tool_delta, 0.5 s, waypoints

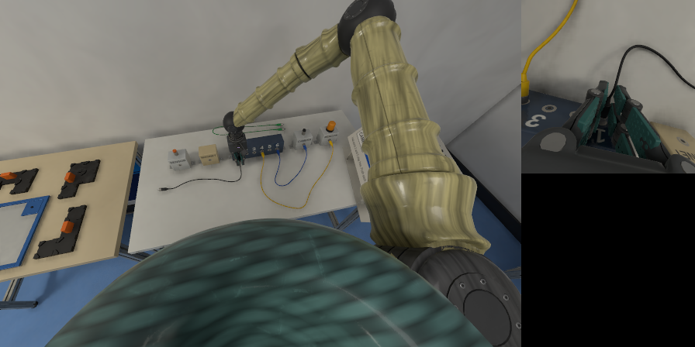R -103 747 571, 0 100 -2, -98 0 -21, 12. Base. Head -14 57. Camera 799, 0 84 55, 100 0 0

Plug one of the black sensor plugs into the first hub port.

R500500499500498500488 B500500500
